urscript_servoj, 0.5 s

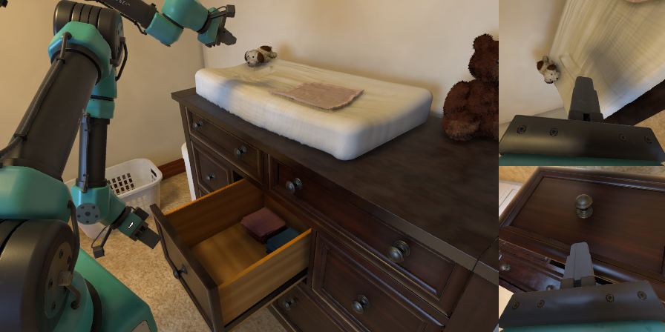R joints -45 76 140 -97 52 -16, 323 25 221, 36 -52 -78, 25 86 -45, 0. L joints -9 36 97 -126 8 32, 803 102 664, 80 -21 -57, -60 -12 -79, 0. Camera 26 -558 805, 67 53 -52, 59 -80 -5
servoj([-0.7873, 1.3193, 2.4349, -1.6855, 0.9152, -0.2803]) # right
rq_move(255) # right
servoj([-0.1506, 0.6231, 1.6851, -2.1909, 0.1433, 0.5586]) # left
rq_move(255) # left

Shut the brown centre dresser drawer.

servoj([-0.7323, 1.3925, 2.4122, -1.8015, 0.9815, -0.1842]) # right
servoj([-0.1523, 0.6153, 1.6967, -2.1543, 0.1486, 0.5296]) # left
